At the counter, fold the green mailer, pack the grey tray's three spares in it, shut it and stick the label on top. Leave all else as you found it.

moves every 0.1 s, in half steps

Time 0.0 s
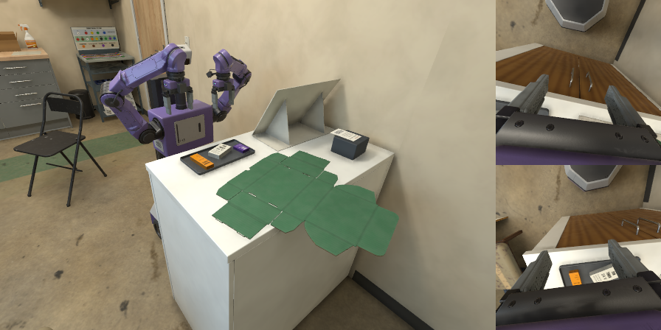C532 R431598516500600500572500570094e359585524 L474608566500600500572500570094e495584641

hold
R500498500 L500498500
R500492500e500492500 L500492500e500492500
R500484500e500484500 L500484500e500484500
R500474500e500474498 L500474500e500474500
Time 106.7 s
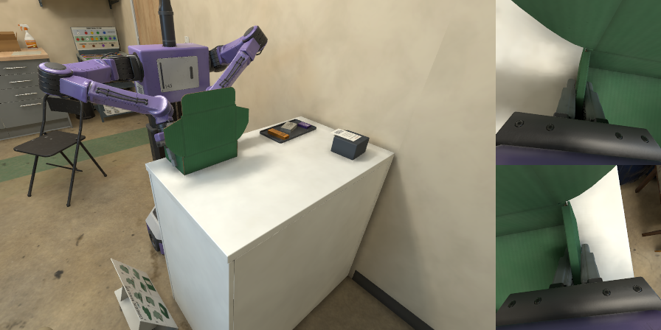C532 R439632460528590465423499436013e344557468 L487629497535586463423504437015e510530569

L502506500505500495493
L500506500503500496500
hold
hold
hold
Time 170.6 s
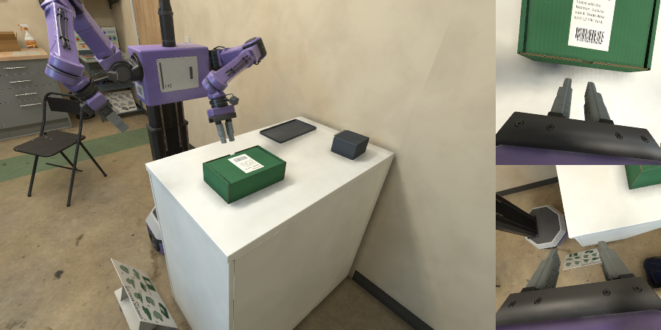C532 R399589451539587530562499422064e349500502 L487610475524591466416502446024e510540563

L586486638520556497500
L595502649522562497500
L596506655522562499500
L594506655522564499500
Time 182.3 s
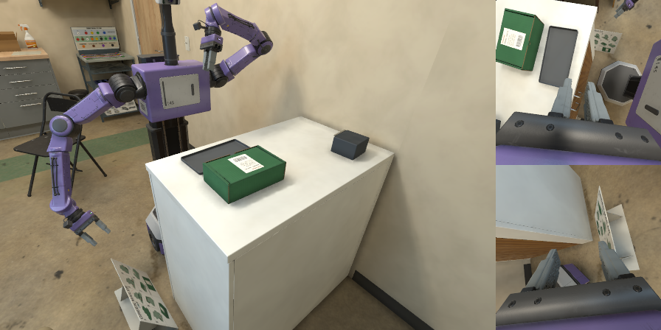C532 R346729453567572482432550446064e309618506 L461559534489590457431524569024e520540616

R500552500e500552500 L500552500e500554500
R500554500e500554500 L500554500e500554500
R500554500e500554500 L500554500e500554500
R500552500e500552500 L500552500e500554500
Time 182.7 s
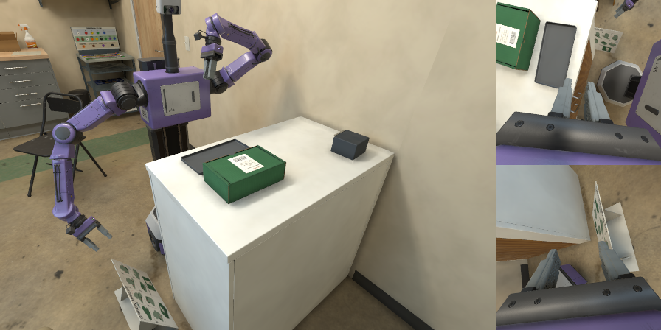C532 R346738453567572482432549446064e309626506 L461568534489590457431524569024e520548615

R500550500e498550500 L500552500e500552500
R500554500e500554500 L500554500e500554502
R500554500e500554500 L500554500e500556502
R500558500e502558500 L500556500e500558502
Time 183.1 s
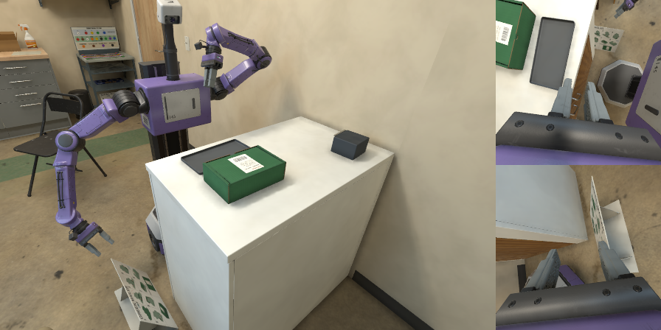C532 R346747453567572482432550446064e309635506 L461577534489590457431524569024e520557616

R500554500e500554500 L500554500e500556500
R500554500e500554500 L500554500e500556500
R500554500e500554500 L500556500e500556500
R500554500e500554500 L500554500e500556500
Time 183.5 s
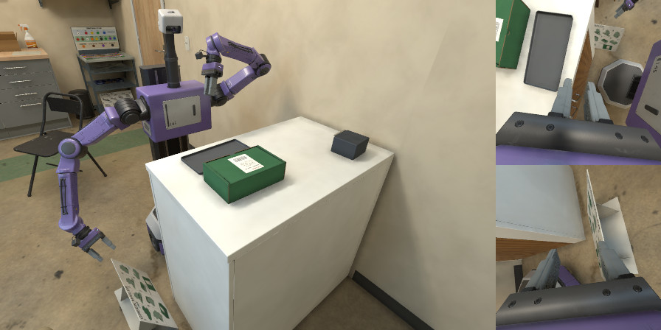C532 R346756453567572482432550446064e309644506 L461586534489590457431524569024e520566615

R500556500e500556500 L500556500e500556502
R500556500e500556500 L500556500e500556502
R500556500e500556500 L500556502e500558502
R500554500e500554500 L500556502e500558500
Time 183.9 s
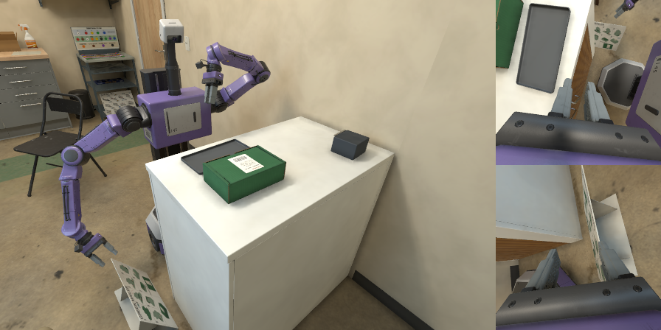C532 R346765453567572482432550446064e309654506 L461595534489590457431524569024e520576616

R500556500e500556500 L500556500e502558500
R500558500e502558500 L500558500e500556500
R500556500e500556500 L500554500e500556500
R502554500e500554500 L500554500e500556502
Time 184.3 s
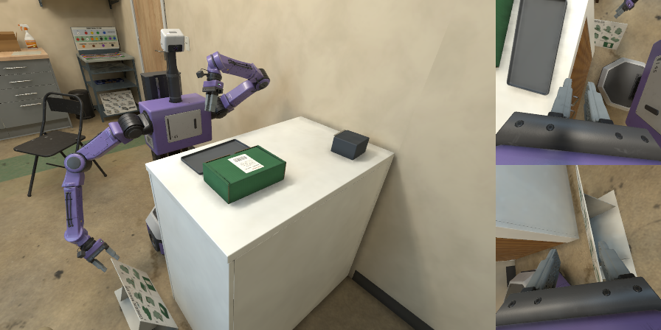C532 R346775453567572482432550446064e309663506 L461604534489590457431524569024e520585615

R500552500e498554500 L500552500e500556500
R500556500e500556500 L500556500e500556500
R500556500e500556500 L500556500e500556500
R500550500e498550498 L500550500e500554500
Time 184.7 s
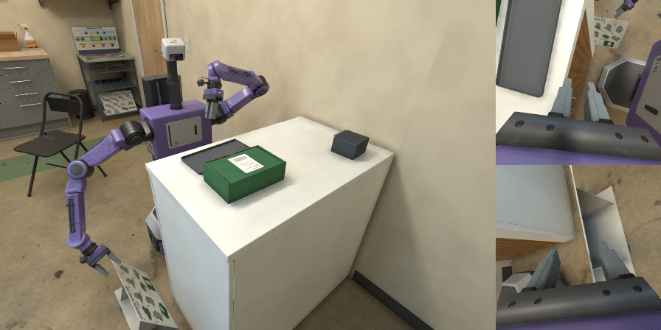C532 R346784453567572482432550446064e309672506 L461613534489590457431524569024e520594615

R500542500e494540499 L500542500e498550500
R500532500e494530499 L500532500e498540500
R500524502e496522499 L500522500e498528500
R500512500 L500512500
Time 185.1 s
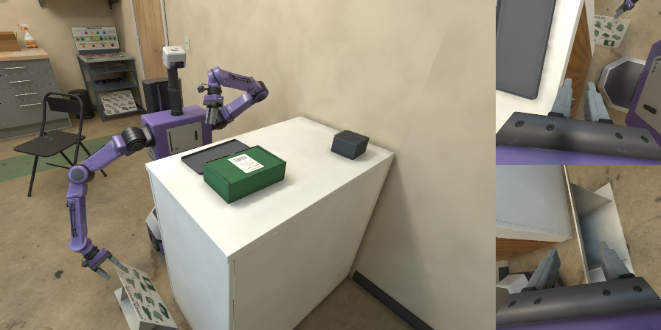C532 R346790453567572482432549446064e308678506 L461619534489590457431524568024e520601615

hold
hold
hold
hold
R515520492
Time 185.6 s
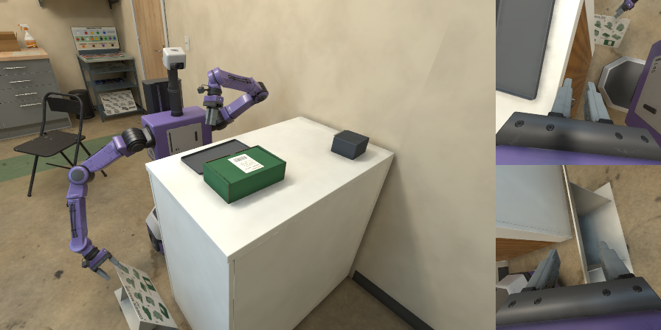C532 R346790453567572482432549446064e308678506 L461620534489590457431524569024e520602615

R530538484500498500500
R544550480
R548552482
R548550484e550560500
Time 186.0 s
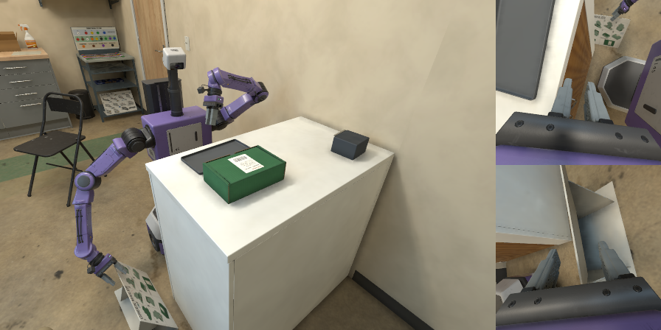C532 R352798450567572483433550446064e314686505 L461620534489590457431524569024e520602615

R547546486e552562510
R533534492e540548513
Re521528509
hold
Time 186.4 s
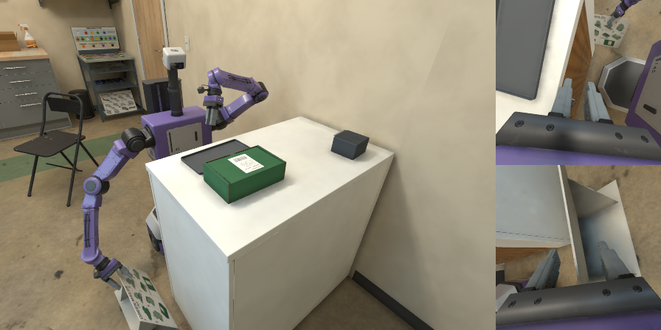C532 R358803449567572483432550446064e321695507 L461620534489590457431524569024e520602615

hold
hold
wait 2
R500500500500500500460
R500500500500500500460
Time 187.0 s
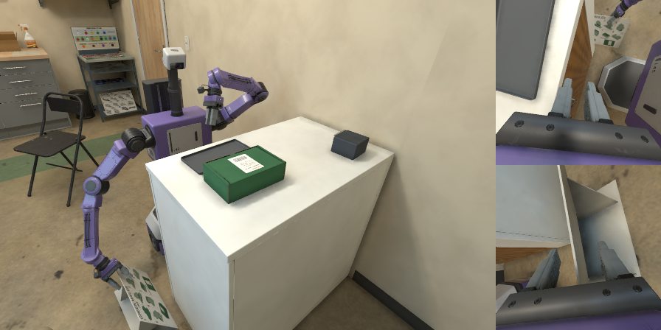C532 R358803449567572483432550446048e321695507 L461620534489590457431524569024e520602615

R500500500500500500460
R500500500500500500467
hold
hold
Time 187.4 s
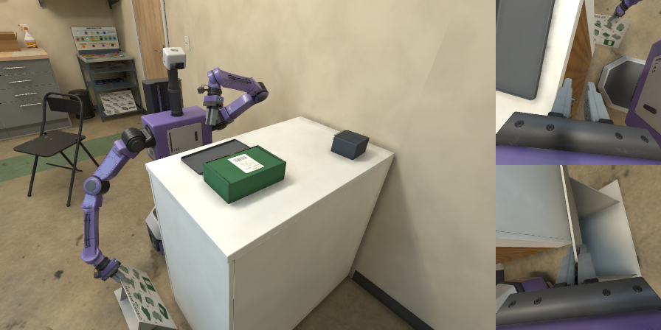C532 R358803449567572483433550445007e321695507 L461620534489590457431524569024e520602615

hold
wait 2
R498492498
R498482500
R498472500
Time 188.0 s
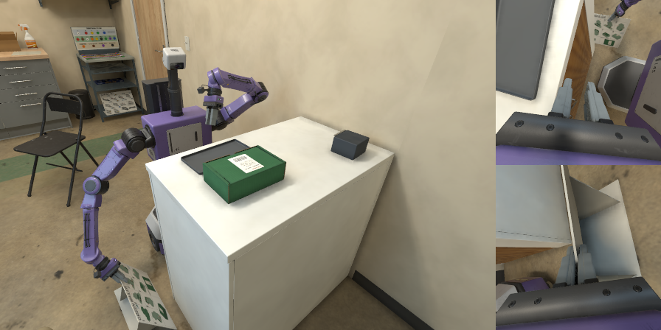C532 R357802449567572483432549446007e320694507 L461620534489590457431524569024e520602615

R502468500
R502476500
R502484500
hold
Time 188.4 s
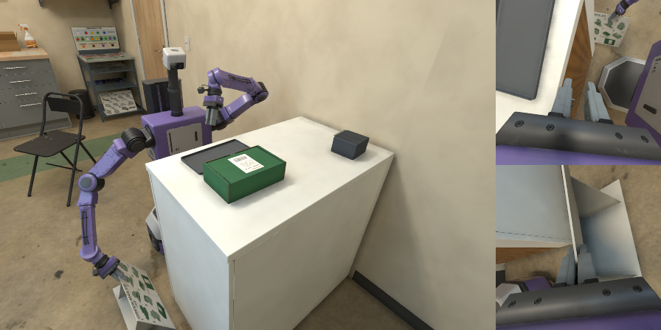C532 R358799449566573483432549446007e316690507 L461620534489590457431524569024e520602615

R500496500
hold
hold
R500496500
R500490500e500494500 L500494502e500494502
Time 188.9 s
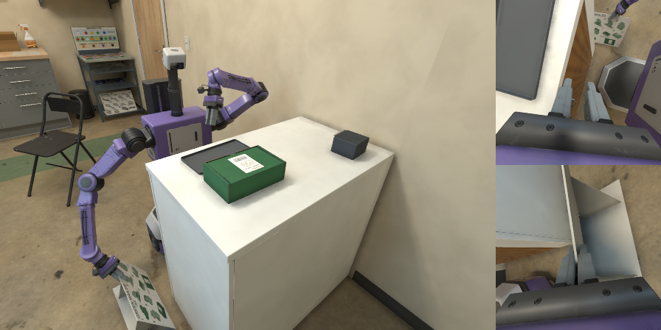C532 R357798449566573483432549446007e316690507 L461620534489590457431524569024e520602615

R500482500e500486500 L500486502e500486502
R500474500e500476502 L500474502e500476502
R500464502500500498500e502466502 L500466500e500466500
R500454502e502456502 L502456500e502456500
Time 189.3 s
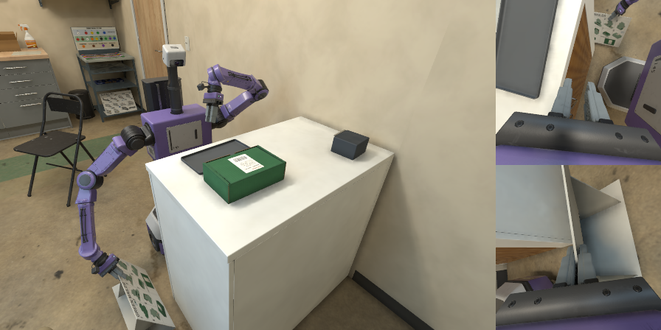C532 R358794449567573483432549446007e316686507 L461616534489590457431524569024e520598615

R500444502e500448502 L500446500e500448500
R500436500e496440501 L500438502e498444500
R500432500e490434499 L500434502e496442501
R500436500e492438499 L500438502e498444500
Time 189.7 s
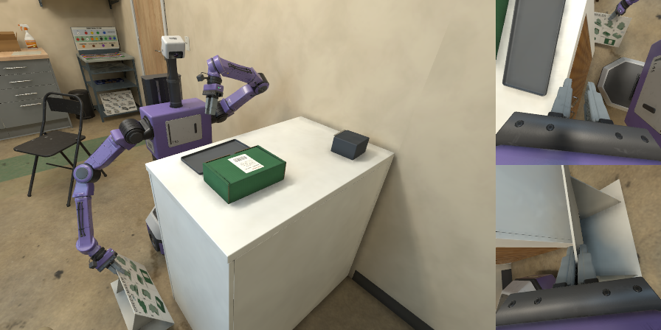C532 R357784449567573483432549446007e315677506 L461606534489590457431524569024e519589615

R502442500e496444501 L500444500e500446500
R502446500e500448502 L500446500e500448500
R500448500e502450502 L500450500e500448500
R500446500e500448502 L500448500e500448500
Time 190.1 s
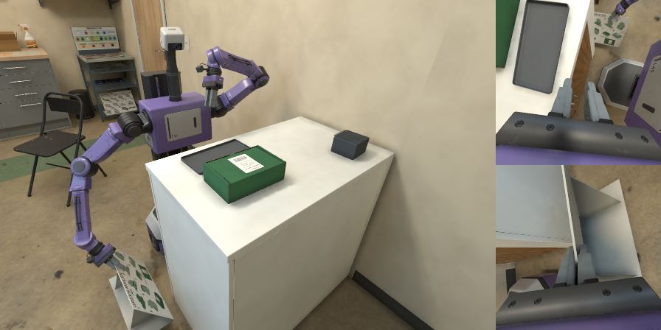C532 R358775449567573483432549446007e315668506 L461597534489590457431524569024e519581615

R500446500e500450502 L500450502e502448502
R500444500e498446502 L500446502e500448500
R500446500e500448502 L500446502e500448500
R500446502e500448502 L500446500e500448500
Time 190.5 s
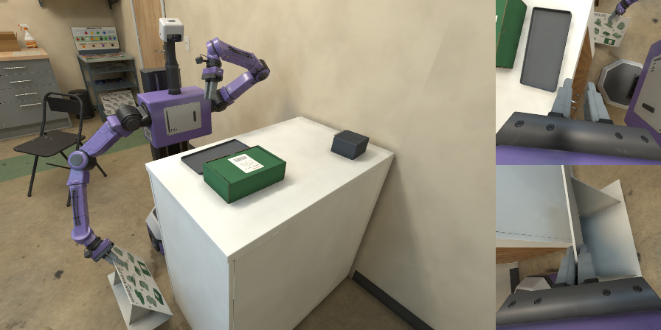C532 R358766449567573483432549446007e315659506 L461588534489590457431524569024e519572615

R500446500e502450502 L500448500e502448500
R500444500e500446502 L500446500e500446500
R500444500e500446500 L500446500e500446502
R500444500e500446500 L502446502e500448502
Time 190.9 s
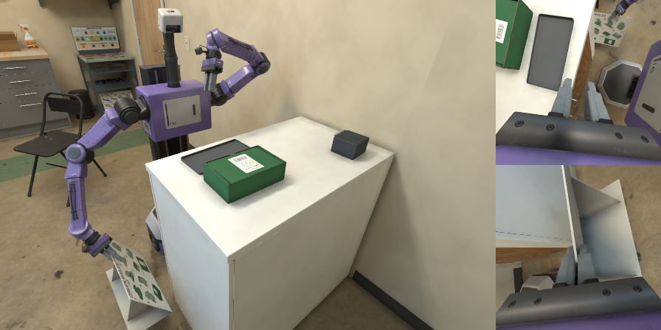C532 R358758449567573483432549446007e315650506 L461579534489590457431524569024e519563615

R500446502e500448502 L500448502e500448502
R500446500e500448502 L500448502e502448500
R500446500e502450502 L500450500e502448500
R500444500e500446502 L500446500e500446500
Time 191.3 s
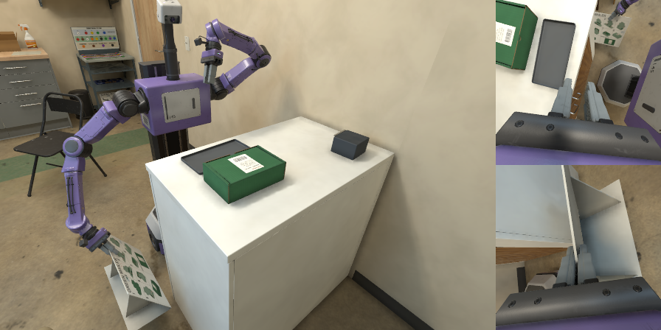C532 R357749449567573483432549446007e315642506 L461571534489590457431524569024e519555615

R500444500e500446502 L500446500e500446500
R502442500e498446500 L500444502e500446500
R500446502e500448502 L500448502e500448500
R500444502e500448502 L500446500e500448500
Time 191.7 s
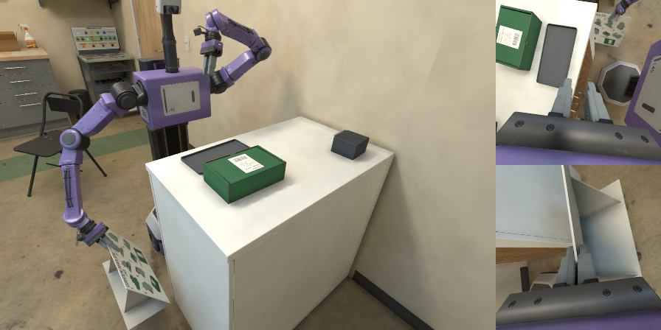C532 R358740449567573483432549446007e315633506 L461562534489590457431524569024e519546615

R500446502e500448502 L500446500e500446500
R500444500e500446500 L500446500e500446500
R500446500e502448500 L500448502e502448502
R500446500e502448500 L500448502e502448502
